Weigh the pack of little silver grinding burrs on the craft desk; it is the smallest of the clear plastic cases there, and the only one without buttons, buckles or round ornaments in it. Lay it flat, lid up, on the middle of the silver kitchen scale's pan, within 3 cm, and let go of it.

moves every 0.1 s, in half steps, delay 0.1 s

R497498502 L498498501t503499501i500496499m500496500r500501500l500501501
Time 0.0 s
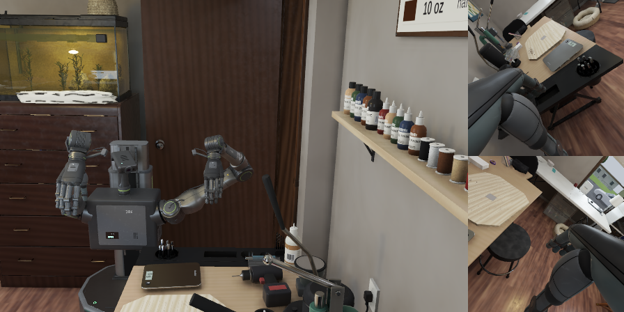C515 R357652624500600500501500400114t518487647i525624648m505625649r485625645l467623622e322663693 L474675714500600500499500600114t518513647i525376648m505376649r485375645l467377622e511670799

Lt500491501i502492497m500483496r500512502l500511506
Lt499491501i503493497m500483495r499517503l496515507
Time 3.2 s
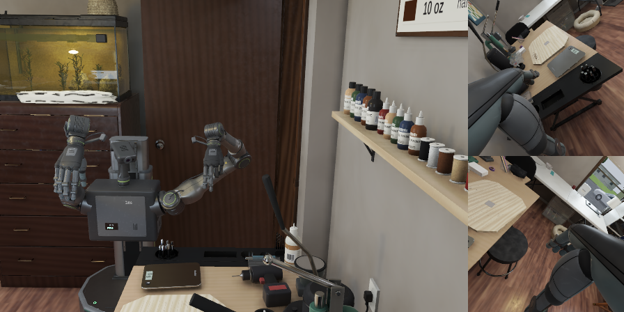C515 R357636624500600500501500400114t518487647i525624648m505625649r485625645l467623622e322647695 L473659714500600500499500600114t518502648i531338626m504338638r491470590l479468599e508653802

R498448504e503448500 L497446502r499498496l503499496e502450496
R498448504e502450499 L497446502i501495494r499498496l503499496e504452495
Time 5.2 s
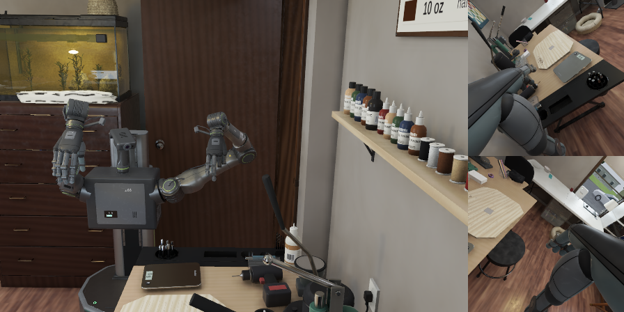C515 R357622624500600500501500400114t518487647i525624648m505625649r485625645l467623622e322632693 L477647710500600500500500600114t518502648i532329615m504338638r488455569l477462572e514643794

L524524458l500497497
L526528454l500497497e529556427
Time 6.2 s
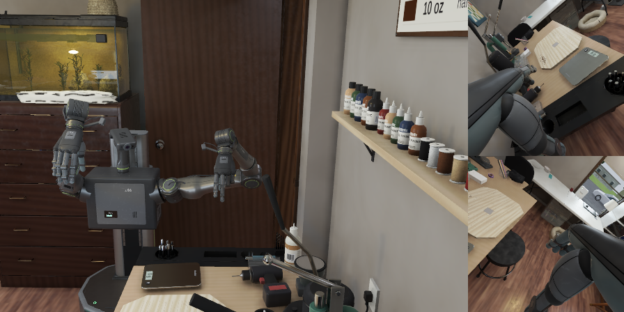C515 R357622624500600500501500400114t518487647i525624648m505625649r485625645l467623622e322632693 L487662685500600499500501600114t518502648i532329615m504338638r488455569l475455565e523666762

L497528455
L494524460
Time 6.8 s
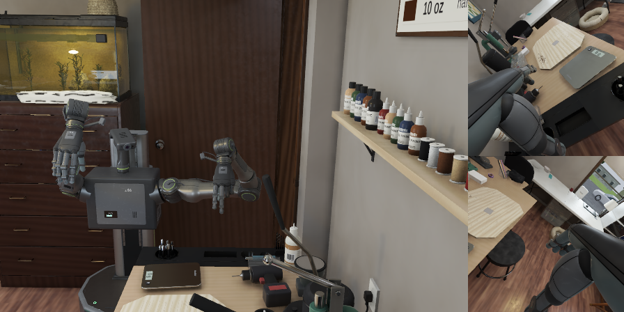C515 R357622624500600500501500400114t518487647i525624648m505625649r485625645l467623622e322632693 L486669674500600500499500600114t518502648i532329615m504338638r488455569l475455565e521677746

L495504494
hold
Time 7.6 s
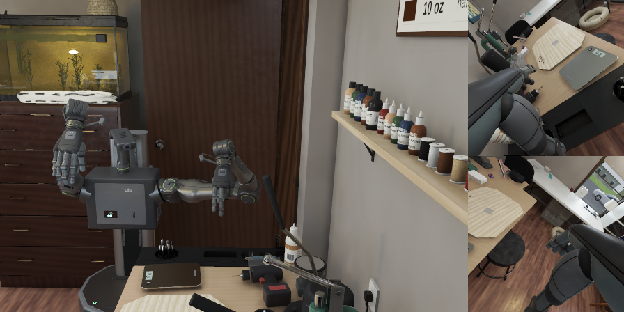C515 R357622624500600500501500400114t518487647i525624648m505625649r485625645l467623622e322632693 L486670673500600500499500600114t518502648i532329615m504338638r488455569l475455565e520679743

R496488505e502492496
R498486504e502490496
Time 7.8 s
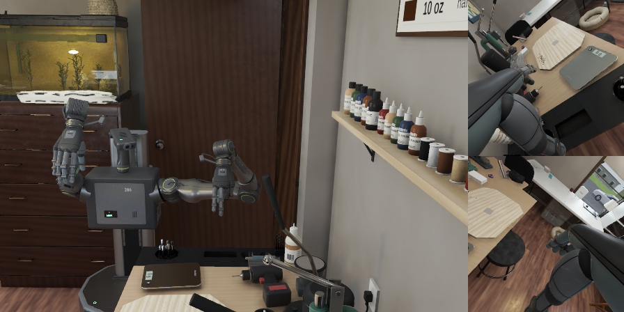C515 R357621624500600500501500400114t518487647i525624648m505625649r485625645l467623622e322631693 L486670673500600500499500600114t518502648i532329615m504338638r488455569l475455565e520679744

R497484502e503486500
R497482502e502480503 Le506488518
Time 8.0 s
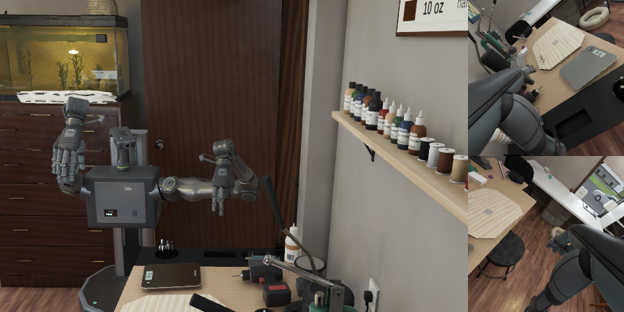C515 R357619624500600500501500400114t518487647i525624648m505625649r485625645l467623622e322631693 L486670673500600500499500600114t518502648i532329615m504338638r488455569l475455565e521677745

R498478504e502478503 Le508484521
R496474505e502474503 L500498503e508480524
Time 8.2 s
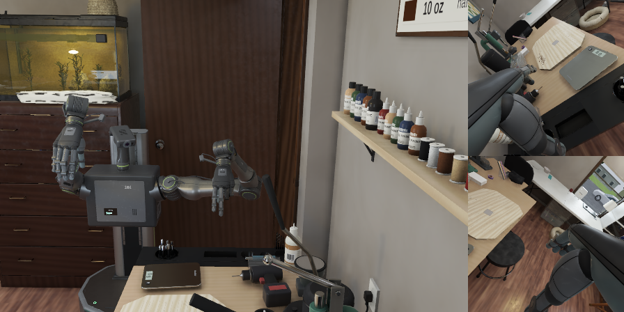C515 R357618624500600500501500400114t518487647i525624648m505625649r485625645l467623622e322629693 L486670673500600500500500600114t518502648i532329615m504338638r488455569l475455565e522676747

R498470504e502472503 Le508476529
R497470502e502470503 Le508474529
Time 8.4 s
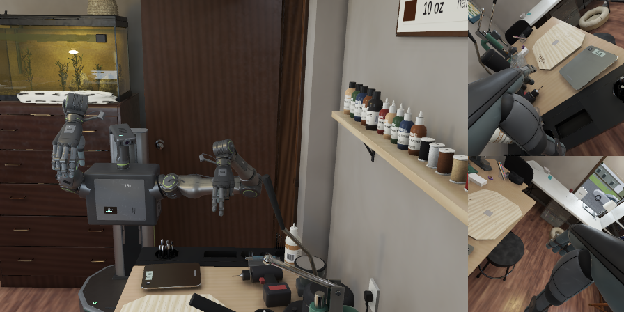C515 R357616624500600500501500400114t518487647i525624648m505625649r485625645l467623622e322627693 L486670673500600500499500600114t518502648i532329615m504338638r488455569l475455565e522673749

R497468502e504468502 L497498502e508470531
R497466502e503466500 Le508466531
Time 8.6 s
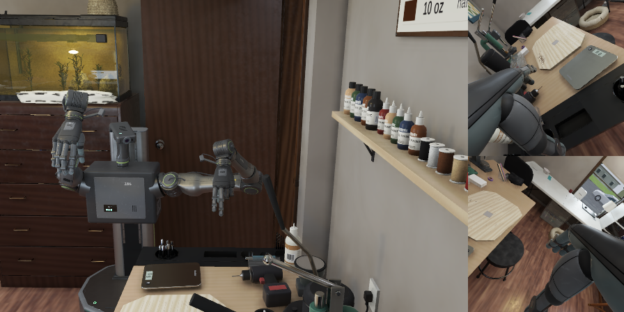C515 R357613624500600500501500400114t518487647i525624648m505625649r485625645l467623622e322624693 L486671673500600500500500600114t518502648i532329615m504338638r488455569l475455565e523671752

R496462505e503462500 Le507460534
R498460504e504460502 Le507456537
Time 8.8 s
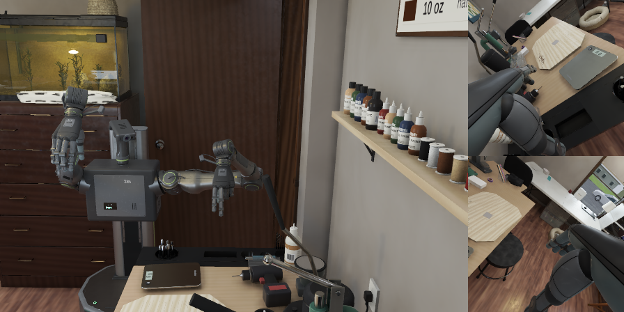C515 R357610624500600500501500400114t518487647i525624648m505625649r485625645l467623622e322621693 L486671673500600500499500600114t518502648i532329615m504338638r488455569l475455565e524667755

R498458504e504458502 Le505452538
R497456502e504456502 Le505448538
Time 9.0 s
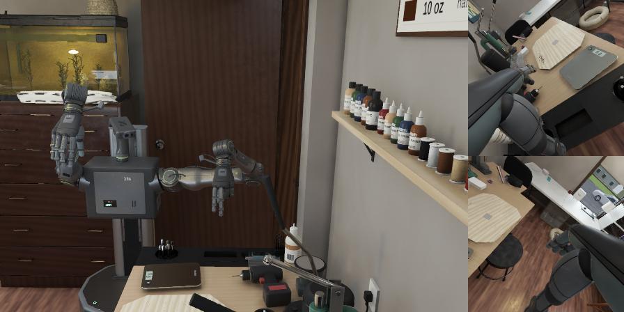C515 R357606624500600500501500400114t518487647i525624648m505625649r485625645l467623622e322618693 L486671673500600500499500600114t518502648i532329615m504338638r488455569l475455565e524663759

R497454502e502454503 Le505442538
R495452504e502452503 L500498503498498501500e502438538
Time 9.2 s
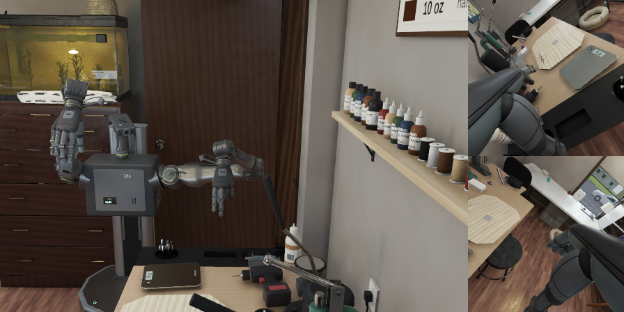C515 R357602624500600500501500400114t518487647i525624648m505625649r485625645l467623622e322614693 L486671673500600500500500600114t518502648i532329615m504338638r488455569l475455565e525658762

R496450505e504450502 Le501434536
R496456505e504456502 Le501442529
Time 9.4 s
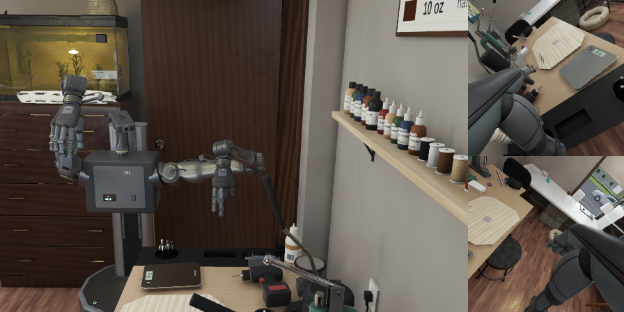C515 R357598624500600500501500400114t518487647i525624648m505625649r485625645l467623622e322609693 L486671673500600500499500600114t518502648i532329615m504338638r488455569l475455565e525652766

Re506464515 Le501482509
R498472501e503474488 Le500446520
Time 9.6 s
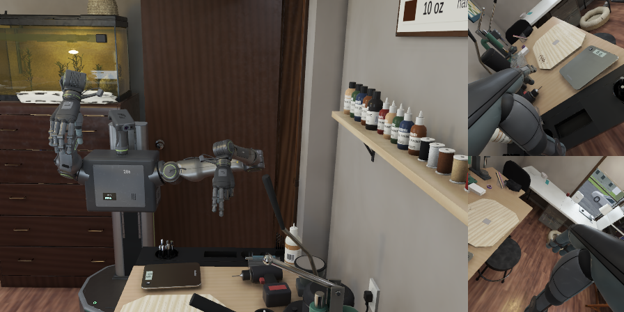C515 R357594624500600499501499400114t518487647i525624648m505625649r485625645l467623622e322605695 L486671673500600500499500600114t518502648i532329615m504338638r488455569l475455565e525648768

Re502486482 Le500452517
Re505488496 L497498502e501484504
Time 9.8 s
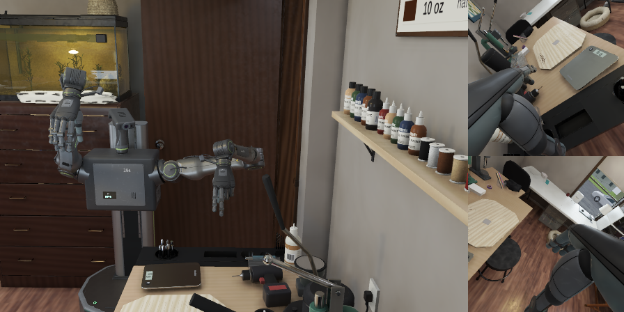C515 R357592624500600499501499400114t518487647i525624648m505625649r485625645l467623622e322603695 L486671673500600500499500600114t518502648i532329615m504338638r488455569l475455565e525646769

R498476501e506470498 Le501458514
R500460503e505456496 Le499438523
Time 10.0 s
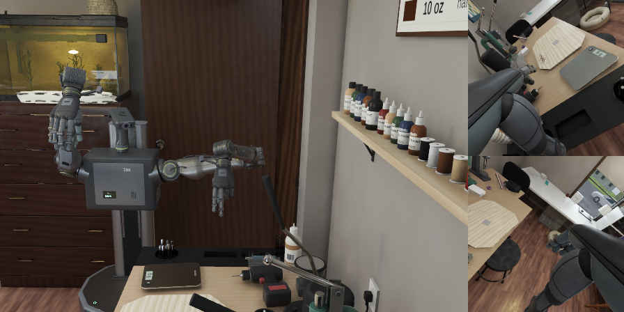C515 R357591624500600500501500400114t518487647i525624648m505625649r485625645l467623622e322602695 L486671673500600500499500600114t518502648i532329615m504338638r488455569l475455565e525645770

R497450507e504452499 Le498434521
R496450505e503450500 Le498440518
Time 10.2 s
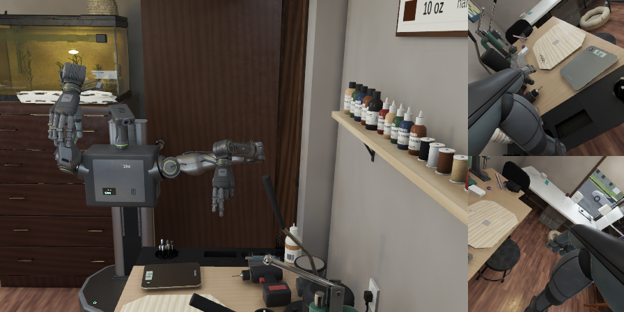C515 R357587624500600500501500400114t518487647i525624648m505625649r485625645l467623622e322598695 L486671673500600500499500600114t518502648i532329615m504338638r488455569l475455565e525639772

R497450502e501456487 Le499434513
R497448502e504444505 Le500452507
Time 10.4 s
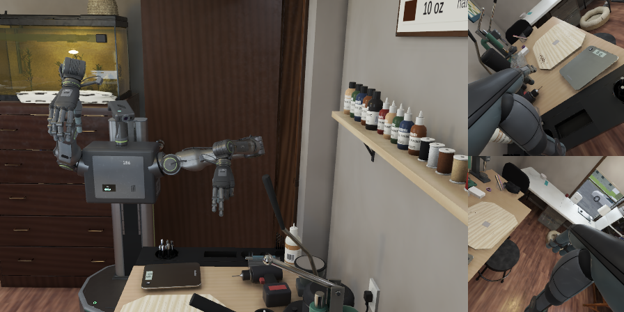C515 R357583624500600500501500400114t518487647i525624648m505625649r485625645l467623622e322594695 L486671673500600500499500600114t518502648i532329615m504338638r488455569l475455565e525632774

R497448502e502454489 Le507460503
R498446504e505442506 Le506478498
